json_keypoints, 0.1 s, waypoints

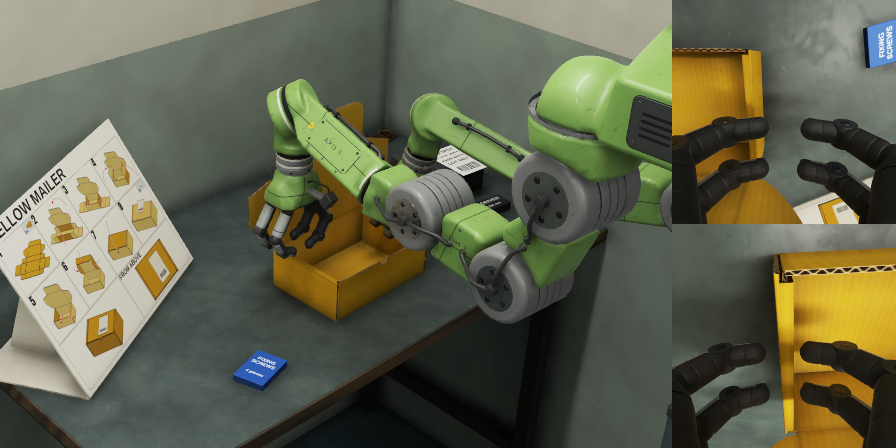R 630 -110 862, 24 5 -97, -1 100 4, 24, tips 19 -20 130, 18 20 130, -18 20 130, -18 -20 130. L 619 155 930, 0 0 -100, -1 100 0, 23, tips 18 19 131, 18 -19 131, -18 -20 131, -18 19 130. Base. Camera -513 1202 1876, 61 -61 -50, -70 -72 3
{"right": {"points": [600.9, -115.8, 977.9, 630.5, -132.5, 860.7, 630.0, -88.2, 862.6], "thumb": [18.5, -20.5, 130.3], "index": [18.4, 19.8, 130.5], "middle": [-18.4, 20.3, 130.0], "ring": [-18.4, -19.7, 130.2]}, "left": {"points": [619.1, 154.9, 1050.4, 619.0, 176.5, 930.5, 619.3, 133.9, 930.4], "thumb": [18.4, 19.4, 130.7], "index": [18.4, -19.2, 131.0], "middle": [-18.4, -19.5, 130.9], "ring": [-18.4, 18.8, 130.3]}, "base": [0.0, 0.0, 0.000]}

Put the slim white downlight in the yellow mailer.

{"right": {"points": [610.6, -113.2, 991.0, 630.1, -132.2, 872.0, 630.0, -87.8, 873.2], "thumb": [18.5, -20.4, 130.3], "index": [18.4, 20.1, 130.6], "middle": [-18.4, 20.7, 129.9], "ring": [-18.4, -19.5, 130.0]}, "left": {"points": [618.8, 154.3, 1049.9, 618.6, 175.6, 929.9, 618.9, 133.3, 929.9], "thumb": [18.4, 18.9, 130.8], "index": [18.4, -19.4, 131.3], "middle": [-18.4, -19.8, 131.4], "ring": [-18.4, 18.1, 130.2]}, "base": [-0.4, -0.2, 0.000]}
